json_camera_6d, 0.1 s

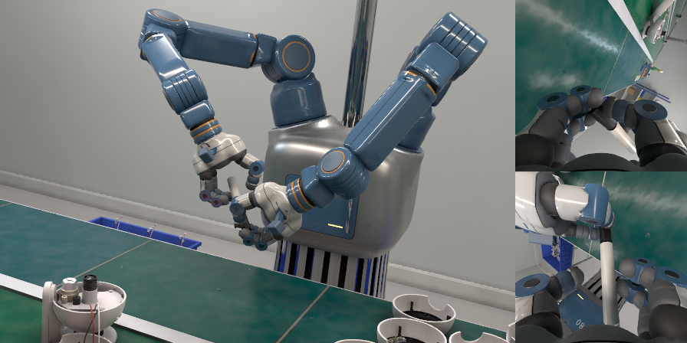R -38 38 1194, 47 88 5, -86 44 28, 38, tips 0 -31 107, 15 30 109, -15 30 109. L -26 103 1144, -80 46 39, -58 -75 -31, 1, tips 0 12 106, 15 -7 105, -16 -16 109. Camera 1281, 9 -97 -24
{"right": {"position": [-0.038, 0.038, 1.194], "rotation": [-0.222, 0.171, -0.960, -0.856, 0.437, 0.276], "gripper": 0.038, "thumb": [0.000, -0.031, 0.107], "index": [0.015, 0.030, 0.109], "middle": [-0.015, 0.030, 0.109]}, "left": {"position": [-0.026, 0.103, 1.144], "rotation": [-0.149, 0.472, -0.869, -0.581, -0.752, -0.309], "gripper": 0.001, "thumb": [0.000, 0.012, 0.106], "index": [0.015, -0.007, 0.105], "middle": [-0.016, -0.016, 0.109]}}

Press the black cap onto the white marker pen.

{"right": {"position": [-0.036, 0.038, 1.195], "rotation": [-0.207, 0.026, -0.978, -0.864, 0.463, 0.195], "gripper": 0.038, "thumb": [0.000, -0.032, 0.108], "index": [0.015, 0.030, 0.110], "middle": [-0.015, 0.030, 0.109]}, "left": {"position": [-0.020, 0.103, 1.144], "rotation": [-0.110, 0.488, -0.866, -0.621, -0.714, -0.323], "gripper": 0.000, "thumb": [-0.001, 0.004, 0.099], "index": [0.012, -0.007, 0.105], "middle": [-0.008, 0.000, 0.096]}}
